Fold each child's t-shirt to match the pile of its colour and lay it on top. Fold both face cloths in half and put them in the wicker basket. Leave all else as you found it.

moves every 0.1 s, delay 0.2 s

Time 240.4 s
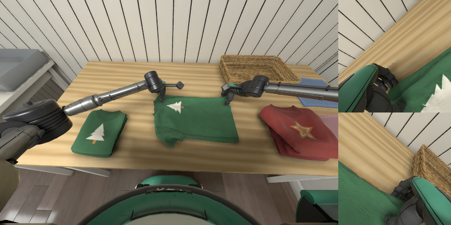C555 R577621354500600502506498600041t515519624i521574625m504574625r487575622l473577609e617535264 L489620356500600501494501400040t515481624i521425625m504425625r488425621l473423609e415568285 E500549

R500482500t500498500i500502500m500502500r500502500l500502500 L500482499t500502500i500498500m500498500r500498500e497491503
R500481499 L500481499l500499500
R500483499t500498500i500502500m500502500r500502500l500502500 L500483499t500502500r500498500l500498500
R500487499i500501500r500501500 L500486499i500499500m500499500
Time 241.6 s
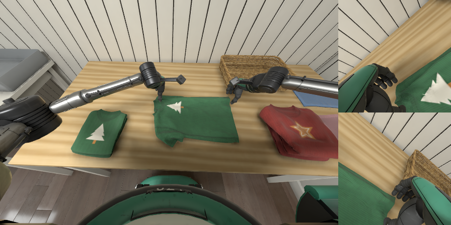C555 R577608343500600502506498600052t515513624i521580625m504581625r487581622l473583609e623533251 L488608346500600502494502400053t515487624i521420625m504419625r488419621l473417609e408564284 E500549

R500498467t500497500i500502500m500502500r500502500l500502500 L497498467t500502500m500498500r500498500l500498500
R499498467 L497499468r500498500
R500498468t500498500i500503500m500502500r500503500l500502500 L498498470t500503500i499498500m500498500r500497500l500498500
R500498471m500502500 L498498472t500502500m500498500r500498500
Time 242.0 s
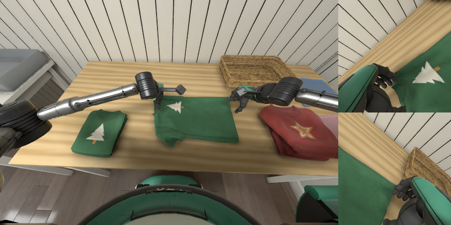C555 R576607329500600502506498600057t515511624i521582625m504583625r487583622l473586609e626536238 L487607332500600502494502400057t515489624i522418625m504417625r487417621l473414609e403565280 E500549

R500499475t500498500i500502500m500503500r500502500l500502500 L498499476t500502500i500497500m500497500r500498500l500498500
R500499480m500502500 L498499481m500498500
R499499487e500506485 L499499487e497498499
R499500494
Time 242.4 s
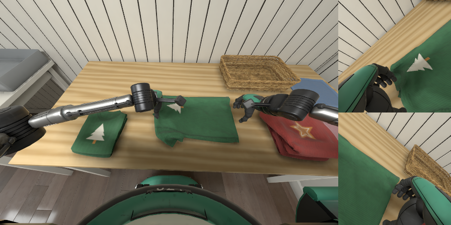C555 R576606318500600502506498600062t515509624i521585625m504585625r487585622l472588609e627538227 L486606321500600502494502400062t515491624i521415625m504415625r487414621l473412609e401566277 E500549

L500500499
hold
hold
R499504501 L501504501
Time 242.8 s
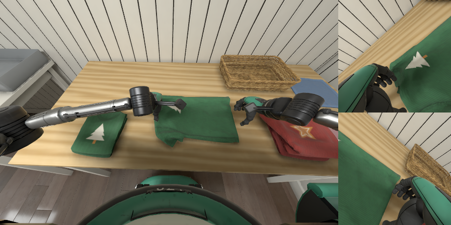C555 R576606316500600502506498600062t515508624i521585625m504586625r487585622l472588609e627539225 L486606319500600501494501400062t515491624i521414625m504415625r487414621l473412609e400565277 E500549

R496509502 L501509502
R494514503 L501514503
R494516504 L501516504
R493517505 L502518505
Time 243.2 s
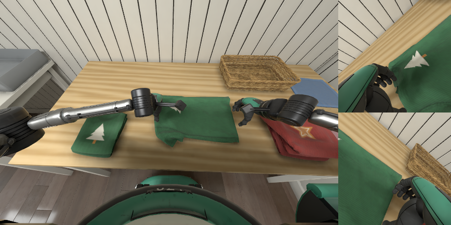C555 R575610317500600502506498600062t515508624i521585625m504586625r487585622l472588609e627538229 L486609320499600501494501400062t515491624i521414625m504415625r487414621l473412609e401566277 E500549

R493518504 L502518504
R495517503 L501517503
R497515501 L501514502
R498512501 L500512500
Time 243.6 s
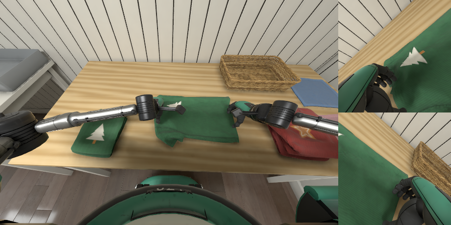C555 R572618319500600502506498600062t515508624i521585625m504586625r487585622l472588609e626537236 L487617322499600501494501400062t515491624i521414625m504415625r487414621l473412609e402569276 E500549

R499510500 L500510499
R500508500 L499508500
R500507500 L500507500
R500506500 L500507500e500499501
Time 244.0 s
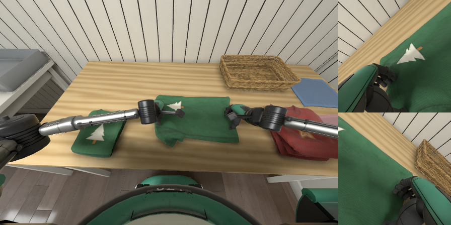C555 R572622319500600502506498600062t515508624i521585625m504586625r487585622l472588609e626538239 L487622322500600501494501400062t515491624i521414625m504415625r487414621l473412609e402571275 E500549

R500505500 L500505500
R500505499 L500503500
hold
Lt500501500
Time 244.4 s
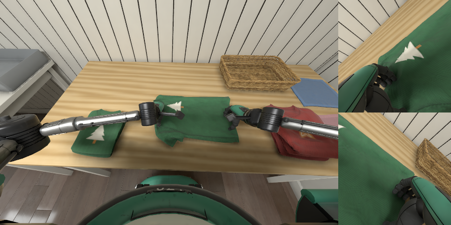C555 R572624319500600502506498600063t514508624i521585625m504586625r487585622l472588609e626538241 L487624323500600502494502400062t515491624i521414625m504414625r487414621l473412609e402571276 E500549

hold
Rt502501500i500499500r500499500l500498500 Lt500499500i500501500r500502500l500502500
R501504499t502502500m500498500 Lt501495500i500503500m500501500r500506500l500507500
Lt501490500i500506500m500502500
Rt502502501m500497501
R501503500t501504501i500497501r500498500l500498500 Lt500491499i500505500m500504500r500503500l499502500
